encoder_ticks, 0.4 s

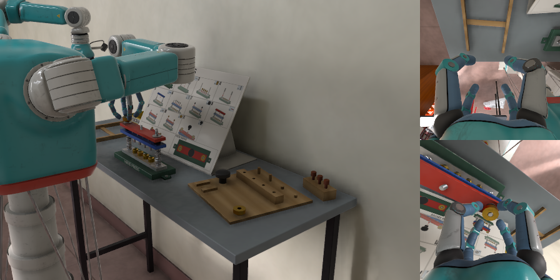R joints 96 8 -69 85 -89 94 -159, 353 96 144, -1 -1 -100, 27 96 -1, 38, tips 0 -26 124, 26 0 123, 0 26 123, -25 0 123. L joints 112 100 -98 129 -69 84 2, 334 367 219, 0 -1 -100, 70 -71 0, 67, tips 0 40 123, 40 0 123, 0 -40 123, -41 0 123. Torso joints 398. Base. Camera -266 -1102 506, 59 74 -32, 78 -62 -1
3137,2140,1264,3014,1030,3118,238,38,0,-26,124,26,0,123,0,26,123,-25,0,123,3319,3186,933,3511,1262,3009,2066,67,0,40,123,40,0,123,0,-40,123,-41,0,123,398,0,0,2048

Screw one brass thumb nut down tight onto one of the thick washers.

3129,2138,1255,3014,1023,3109,136,12,0,-17,124,19,0,123,0,18,123,-17,0,123,3319,3185,933,3510,1262,3009,2066,67,0,40,123,41,0,123,0,-40,123,-41,0,123,398,0,0,2048
